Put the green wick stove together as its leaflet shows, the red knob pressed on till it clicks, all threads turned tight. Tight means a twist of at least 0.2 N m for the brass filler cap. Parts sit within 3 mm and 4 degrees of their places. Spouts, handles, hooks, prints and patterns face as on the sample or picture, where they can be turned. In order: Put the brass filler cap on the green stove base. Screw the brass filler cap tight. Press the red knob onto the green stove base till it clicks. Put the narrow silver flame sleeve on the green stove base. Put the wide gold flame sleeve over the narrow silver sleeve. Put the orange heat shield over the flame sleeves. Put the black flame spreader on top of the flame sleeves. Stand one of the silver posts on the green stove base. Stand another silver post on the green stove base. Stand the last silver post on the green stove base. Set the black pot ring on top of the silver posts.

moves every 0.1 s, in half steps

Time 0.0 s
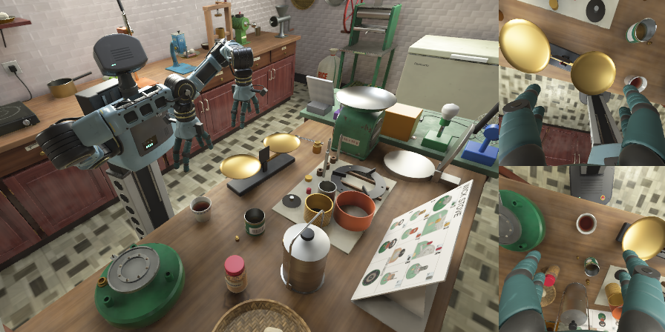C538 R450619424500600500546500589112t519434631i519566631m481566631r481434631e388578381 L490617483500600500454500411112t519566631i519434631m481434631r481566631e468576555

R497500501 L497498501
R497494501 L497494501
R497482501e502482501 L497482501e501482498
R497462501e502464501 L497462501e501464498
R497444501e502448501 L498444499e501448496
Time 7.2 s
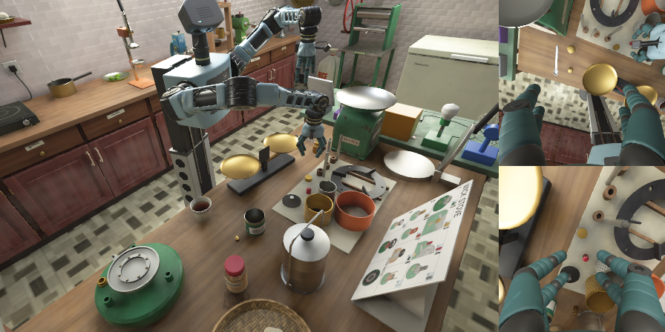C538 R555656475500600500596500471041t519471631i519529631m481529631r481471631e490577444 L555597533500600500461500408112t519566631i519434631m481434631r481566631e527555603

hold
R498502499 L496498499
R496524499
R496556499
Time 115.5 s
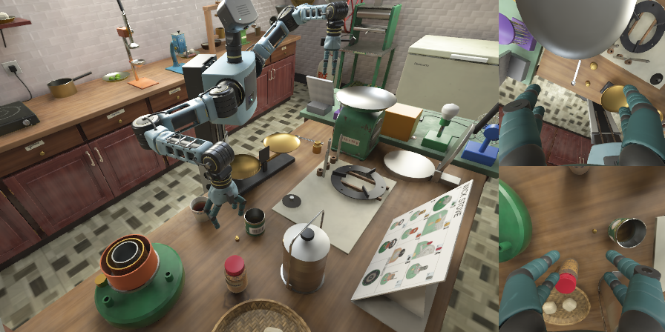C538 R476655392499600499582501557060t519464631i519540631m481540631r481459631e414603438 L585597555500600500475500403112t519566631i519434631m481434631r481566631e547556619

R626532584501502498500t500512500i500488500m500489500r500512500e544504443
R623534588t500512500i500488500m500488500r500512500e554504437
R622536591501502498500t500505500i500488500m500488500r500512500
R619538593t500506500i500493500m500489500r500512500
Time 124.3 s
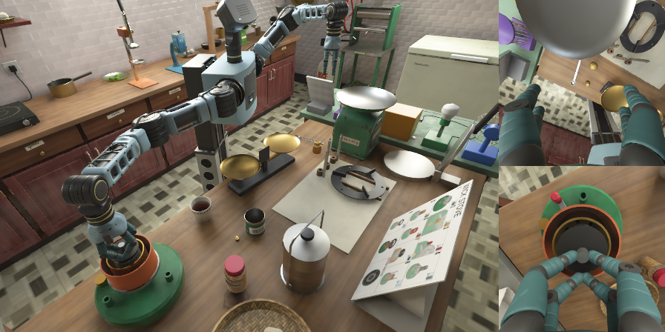C538 R407647356500600500589500546011t519488630i519515630m481506630r481496630e418599431 L585597554500600500475500403112t519566631i519434631m481434631r481566631e547556619

R499510502
R499510502
R499510502
R499508502
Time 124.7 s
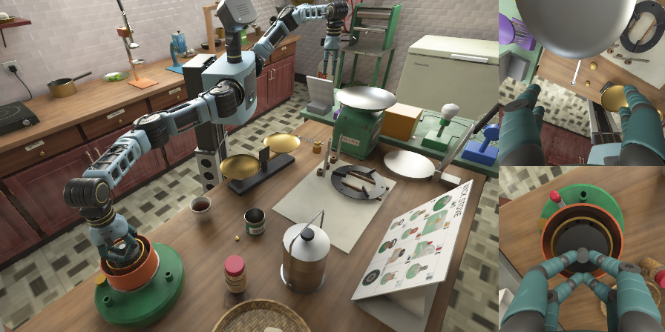C538 R407649356500600500589500546011t519488630i519515630m481506630r481496630e418599431 L585597555500600500475500403112t519566631i519434631m481434631r481566631e547556619

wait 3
Rt500508497i500486494m500487494r500513493
Rt500503499i500495498m500495498r500505498
R499498502498502499500t500499500i500501500m500501500r500499500
R499494502t500497500i500503500m500503500r500497500
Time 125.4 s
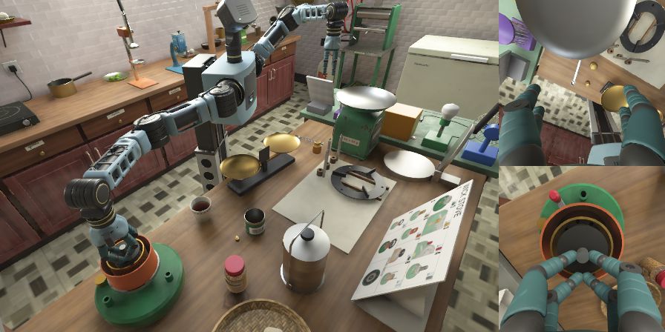C538 R407649356500600500589500546014t519486630i519516630m481508631r481494631e418600431 L585597555500600500475500403112t519566631i519434631m481434631r481566631e547556619

R501484504t500495500i500505500m500505500r500495500
R508470509t500491500i500508500m500511500r500487500
R533452521500502500500t500495500i500505500m500511500r500487500
R565440533500504500500i500501500
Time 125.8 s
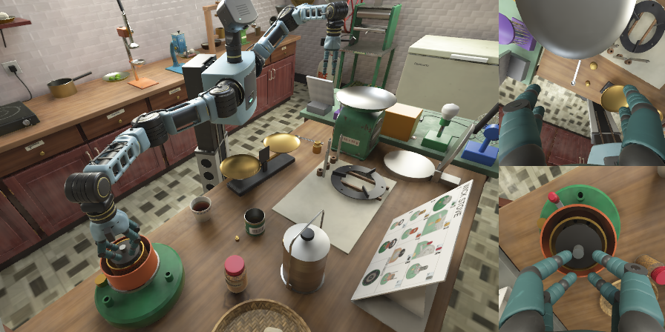C538 R408646357500600499589500545027t519479630i519522630m481516631r481484631e417599433 L585597554500600500475500403112t519566631i519434631m481434631r481566631e547556619

R603438554500506500500r500495500
R631444569500508500500t500502501i500497501m500500501r500500501
R650454582500510500500t500502500i500497499m500495499r500505499
R660462591503510499500t500502500i500498500m500499500r500501500
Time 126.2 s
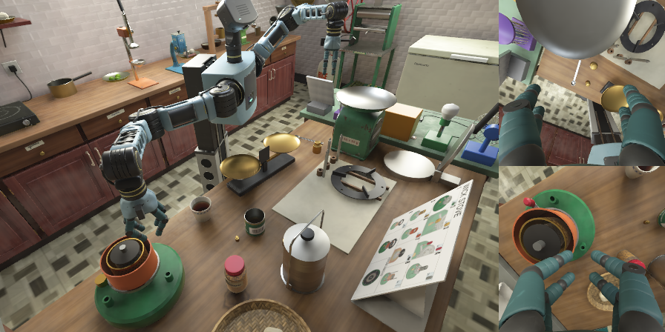C538 R429636367499600498591501541023t519480631i519520630m481518631r481482631e412598439 L585597555500600500475500403112t519566631i519434631m481434631r481566631e547556619

R663470594503512499500t500504499i500494498m500494498r500507498e487496521
R664476599503512499500t500501501i500499501m500501501r500499501e493490508
R663484600503512499500t500503499i500496499m500495499r500505499e503488497
R662488604503510497500t500499501i500502501m500503501r500497501e510494482
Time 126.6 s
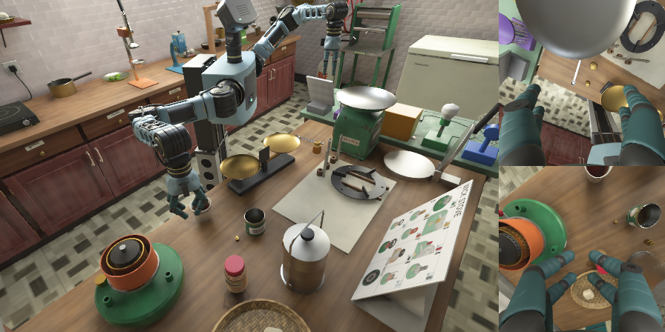C538 R454633381499600498594502535017t519483630i519517630m481515630r481485630e411597442 L585597554500600500475500403112t519566631i519434631m481434631r481566631e547556619

R661490606503510497500e520496469
R661492608503510497500e529484457
R658496609503510497500t500499500e537466449
R658498611503512497500e550468436
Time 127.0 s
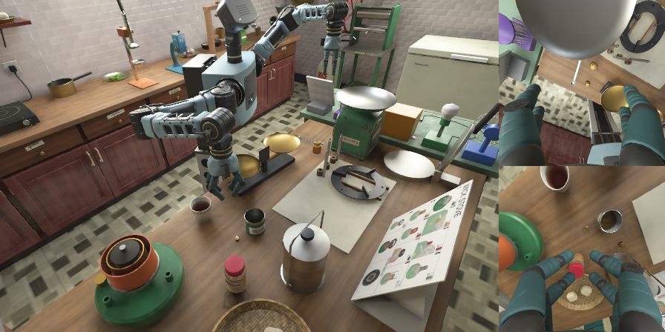C538 R476632394499600498595502531021t519482631i519519631m481518631r481482631e415594436 L585597554500600500475500403112t519566631i519434631m481434631r481566631e547556619

R656502615503512497500r500499500e567478423
R656504617503512497500e587490410
R653506618501510496500e606496406
R651508620501510498500e632506402
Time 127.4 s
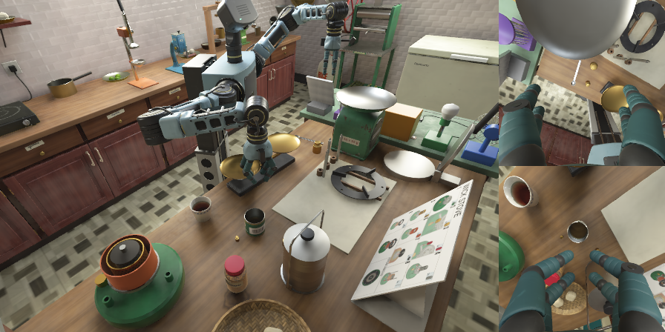C538 R503632413499600499597501524021t519481631i519519631m481519631r481481631e427591423 L585597555500600500475500403112t519566631i519434631m481434631r481566631e547556619

R648508623501510498500
R647510625503512497500
R646512628503512497500
R645516630503512497500
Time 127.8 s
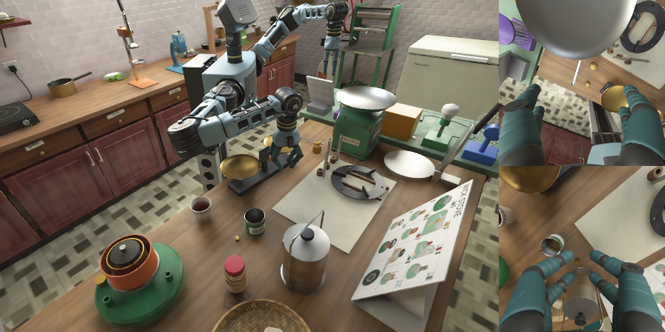C538 R526634432499600499598501518021t519481631i519519631m481519631r481481631e452594409 L585597554500600500475500403112t519566631i519434631m481434631r481566631e547556619

R645518632501510496500
R642522634501510496500e707530503
R640526635501510498500
R635530636501512498500
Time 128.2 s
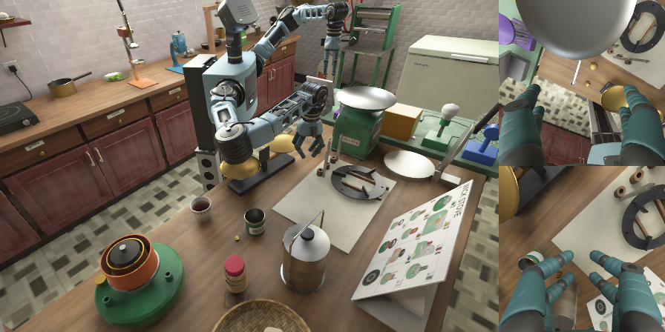C538 R548638451499600499599501512021t519481631i519519631m481519631r481481631e483599408 L585597555500600500475500403112t519566631i519434631m481434631r481566631e546556619

R628534631501510498500
R619540626501510496500
R605544613501508496500
R590546598501508496500
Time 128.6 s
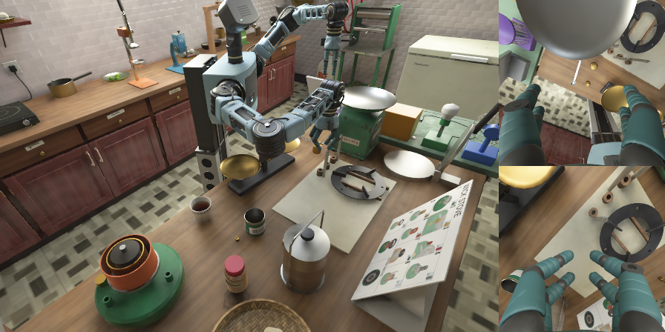C538 R566644469499600500600501507021t519481631i519519631m481519631r481481631e509602418 L585597555500600500475500403112t519566631i519434631m481434631r481566631e546556619

R571548579
R554550561499504496500
R535550541
R520544523501502498500
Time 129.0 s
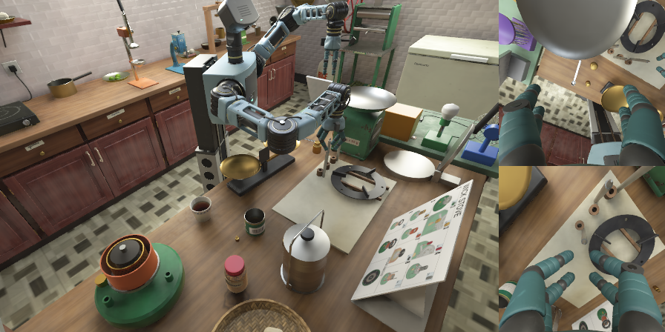C538 R574651478499600499600501505021t519481631i519519631m481519631r481481631e519605427 L585597555500600500475500403112t519566631i519434631m481434631r481566631e546556619

R509530511501502498500
hold
R499508502
hold
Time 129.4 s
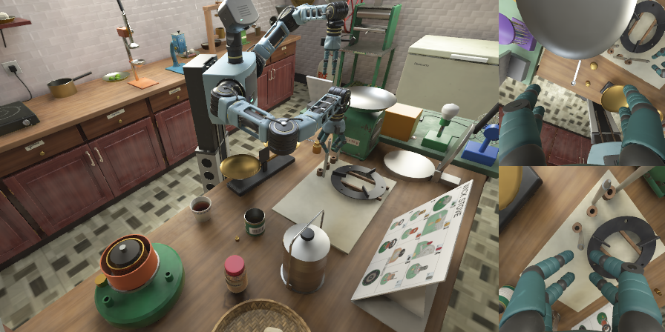C538 R576654479500600500600500504021t519481631i519519631m481519631r481481631e520607428 L585597555500600500475500403112t519566631i519434631m481434631r481566631e546556619

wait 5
R496498499
hold
hold
hold
R498506499
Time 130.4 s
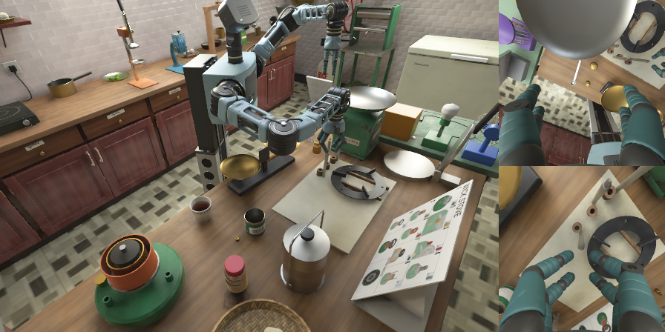C538 R576655479500600500600500504021t519481631i519519631m481519631r481481631e520607428 L585597555500600500475500403112t519566631i519434631m481434631r481566631e546556619

R496512501
R496524501
R496534501
R496542501
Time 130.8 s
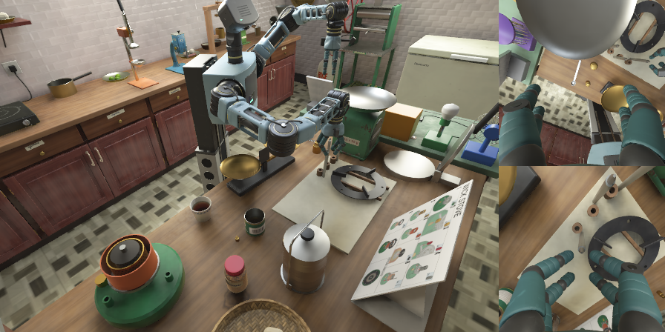C538 R575658479500600500600500504021t519481631i519519631m481519631r481481631e519609428 L585597555500600500475500403112t519566631i519434631m481434631r481566631e546556619

R496542501e497512501
R496536501e497510501
R498528499t500505500i500496500m500495500r500505500e499506502
R497518501
